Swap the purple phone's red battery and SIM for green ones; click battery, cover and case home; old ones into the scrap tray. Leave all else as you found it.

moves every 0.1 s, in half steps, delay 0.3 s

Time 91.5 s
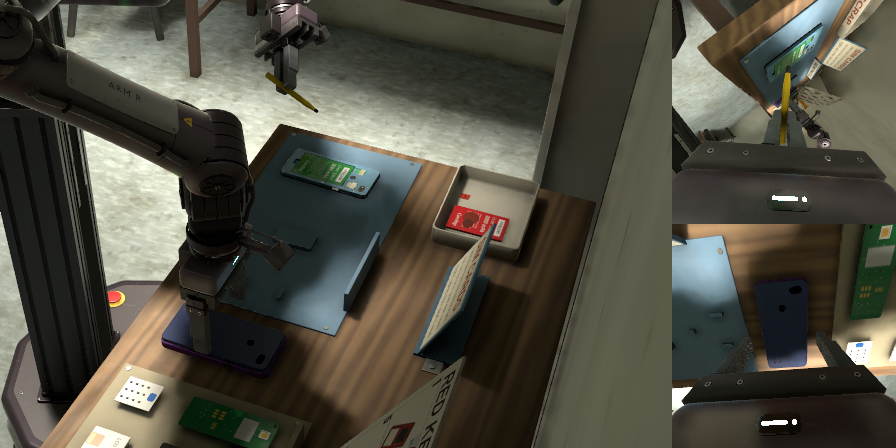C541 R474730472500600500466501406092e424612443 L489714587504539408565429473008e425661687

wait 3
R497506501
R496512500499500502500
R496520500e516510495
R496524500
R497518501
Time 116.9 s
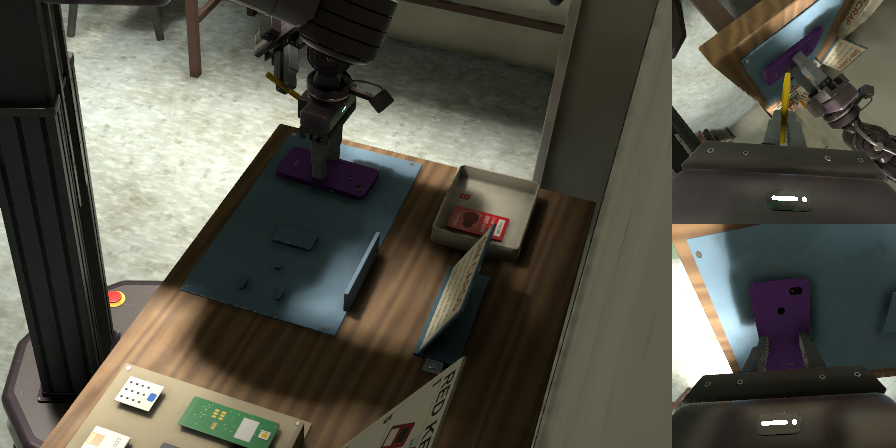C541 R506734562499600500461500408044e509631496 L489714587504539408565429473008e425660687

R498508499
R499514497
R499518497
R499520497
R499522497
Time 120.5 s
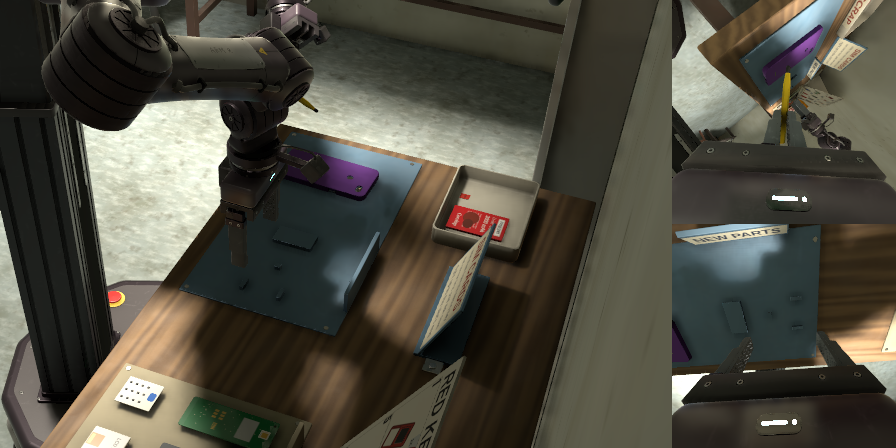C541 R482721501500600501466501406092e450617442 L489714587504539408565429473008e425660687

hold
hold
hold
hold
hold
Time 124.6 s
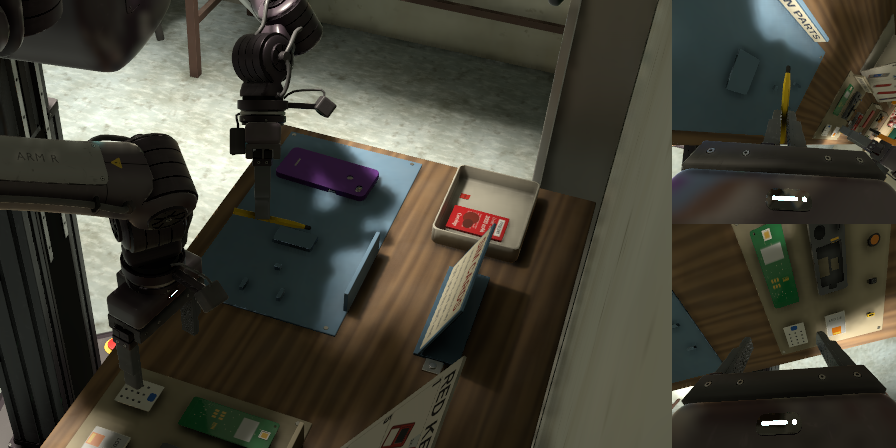C541 R460720448500600500447500415092e411616403 L484720511504585448502447415008e461677624

L492512482516512493500e605460439
L493512487516510493500e643424440
L499518493520508493500e633408430
L501520494520510493500e591416420
L497526489523512492500e556428408
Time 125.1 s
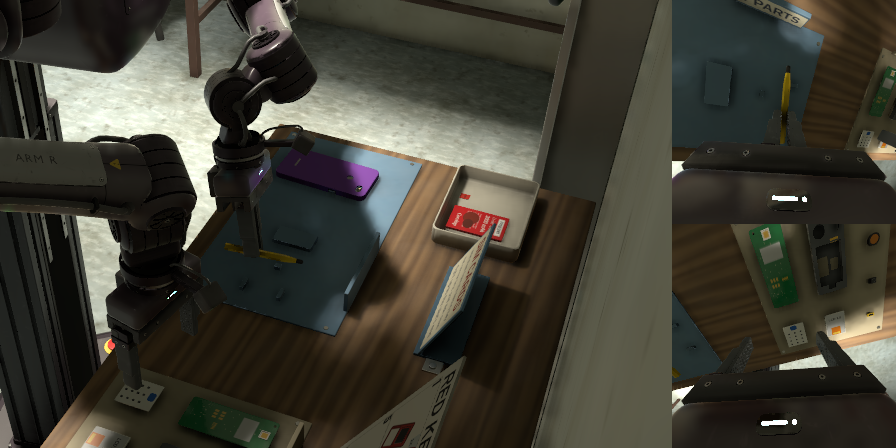C541 R459720448500600500447500415092e411616403 L482726501514595472478475406008e479680594

L494530485527514492500e532434397
L499524490520512493500e515452424
L501516498509506496500e507476467
L498510503e506488490
L498506503499500502510e506488494
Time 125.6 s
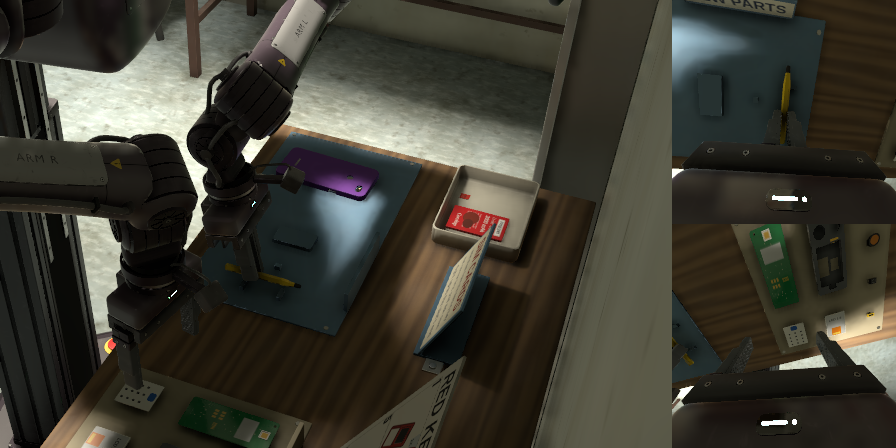C541 R459720448500600500447500415092e411616403 L482733497520598491467498406008e501658571

hold
hold
hold
L497500501500500500500
hold
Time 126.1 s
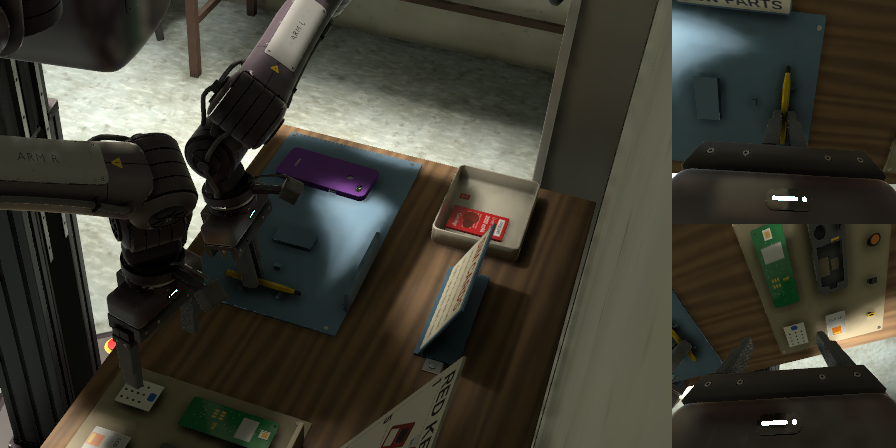C541 R459720448500600500447500415092e411616403 L483735497520598492465500406009e503654566

hold
hold
hold
hold
hold
L500498504
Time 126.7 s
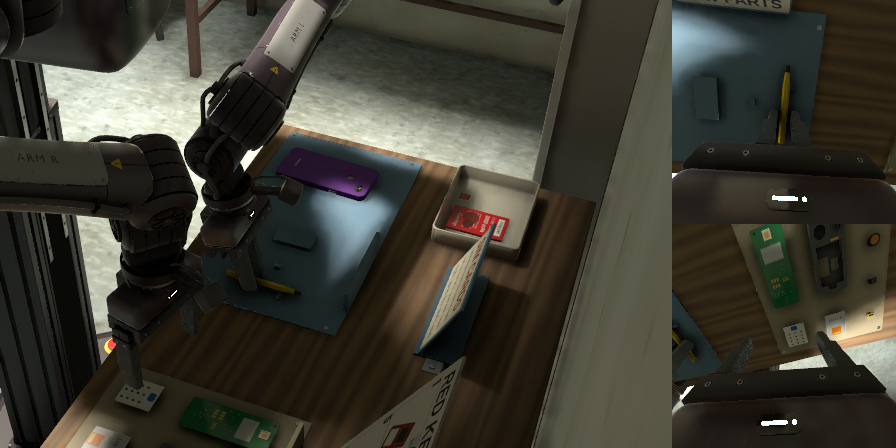C541 R459720448500600500447500415092e411616403 L482735497520598493465500406018e503654566

hold
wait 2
L499492502e506490494
L499480502500500500532e510478490
L500462504e519460486
L498444508e528438483
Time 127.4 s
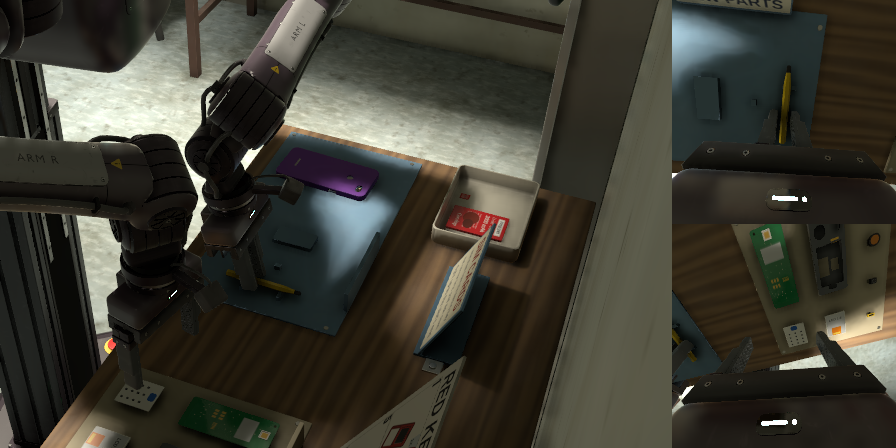C541 R459720448500600500447500415092e411616403 L483735497520598493466500406018e503654566

L499426513e534418485
L501418519e531408485
L502434517e522420489
L500456512e513442493
L499478506e505470496
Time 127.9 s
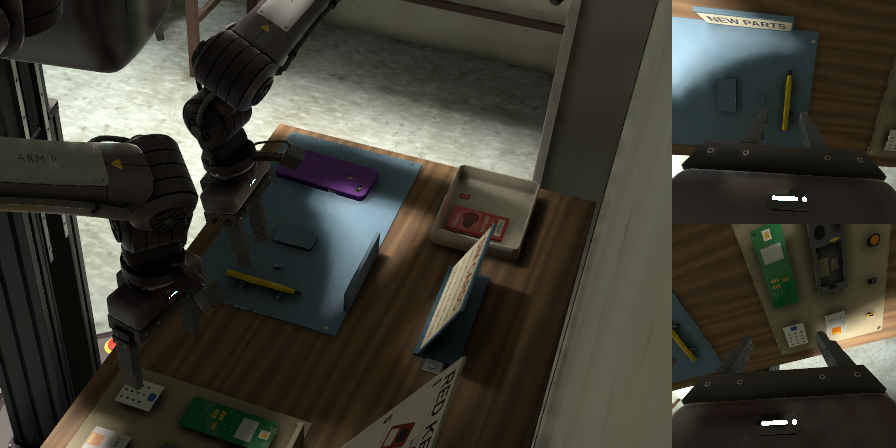C541 R459720448500600500447500415092e411616403 L483719500520598492465500406050e511635562

L498492503
hold
hold
hold
hold
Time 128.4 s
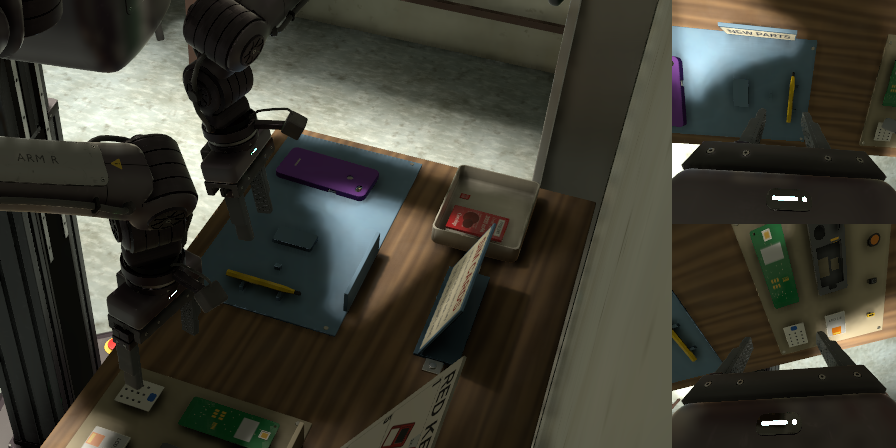C541 R460720448500600500447500415092e411616403 L483713501520598493465500406050e513627561

hold
hold
hold
hold
hold
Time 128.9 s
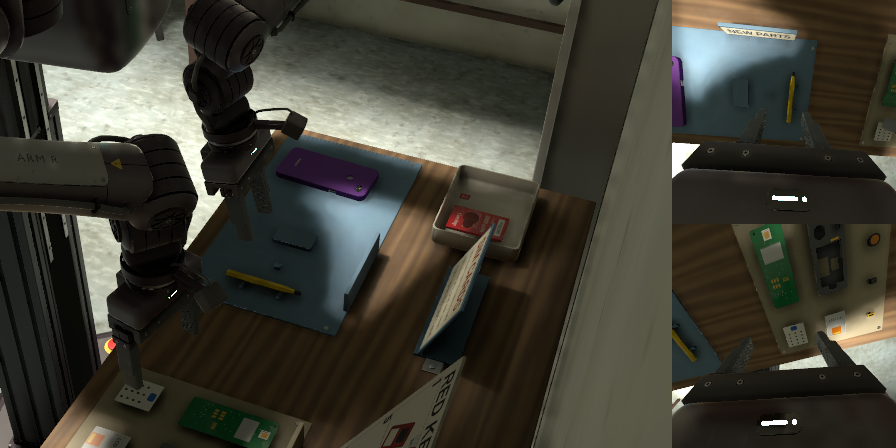C541 R459720448500600500447500415092e411616403 L483713501520598493465500406050e512627561

hold
hold
hold
hold
hold
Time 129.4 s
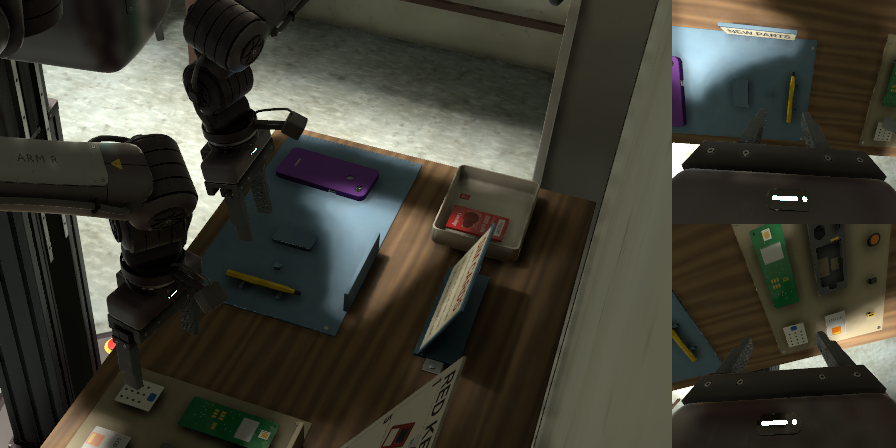C541 R459720448500600500447500415092e411616403 L483713501520598493465500406050e512627561

done
